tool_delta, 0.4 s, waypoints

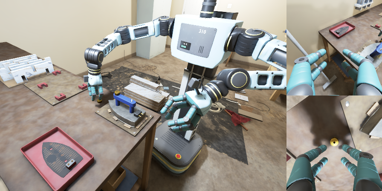R -241 450 634, -10 99 -6, 51 0 -86, 36, tips 18 -26 131, 19 26 131, -19 25 131, -19 -25 131. L 104 312 326, -79 58 -22, -27 0 96, 39, tips 19 28 131, 19 -28 131, -19 -28 131, -19 28 131. Base. Camera 491, 3 57 82, 100 -5 0

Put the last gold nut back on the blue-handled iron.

R501501503500500500498t500501500i500498499m500500500r500500500 L500500501500500500501i500500500m500500499r500500500 B500501500
